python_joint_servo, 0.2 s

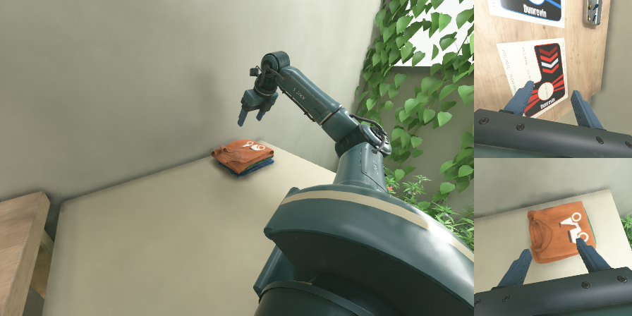R joints 93 92 -60 86 -102 93 9, 399 -637 222, 47 -23 -85, -34 -94 6, 77. L joints 104 72 -78 128 85 -79 -69, 445 250 192, 60 -17 -78, 61 -54 58, 65. Torso joints 271. Base. Head -56 28. Camera 80 -76 407, 49 -73 -47, -83 -56 0
right.servo_j([1.630, 1.612, -1.049, 1.504, -1.784, 1.623, 0.155])
right.gripper.move(0.077)
left.servo_j([1.821, 1.263, -1.354, 2.226, 1.476, -1.373, -1.204])
left.gripper.move(0.065)
torso.move(0.271)
base.move(0.000, 0.000, 0.000)
head.move(-0.979, 0.489)

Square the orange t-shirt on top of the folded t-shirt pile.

right.servo_j([1.630, 1.680, -1.042, 1.589, -1.740, 1.621, 0.188])
right.gripper.move(0.080)
left.gripper.move(0.068)
head.move(-0.978, 0.489)
